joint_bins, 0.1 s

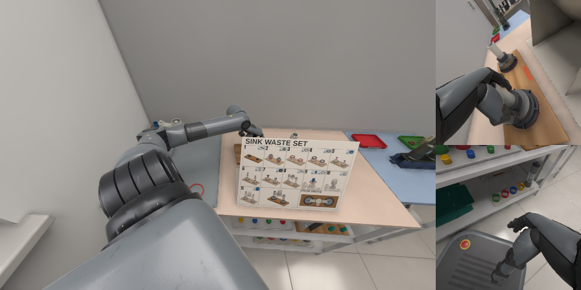R joints -14 13 -33 52 -148 16 -162, 190 -65 478, -37 37 -85, 90 -9 -43, 96, tips 17 -13 122, 29 106 123, 6 107 125, -18 107 121. L joints 8 62 -13 100 68 -53 -10, 570 400 907, 1 0 -100, -91 42 -1, 52, tips 17 -13 123, 27 -81 125, 6 -81 124, -13 -40 67. Torso joints 708. Base. Head 54 46. Camera 97 65 1465, 41 56 -72, 81 -59 0

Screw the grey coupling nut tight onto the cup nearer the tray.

128 128 128 128 128 128 128 255 128 128 128 128 128 128 128 128 128 128 128 128 129 128 128 126 133 127 121 114 128 127 128 128 129 128 128 129 128 128 128 128 128 128 128 128 128 128
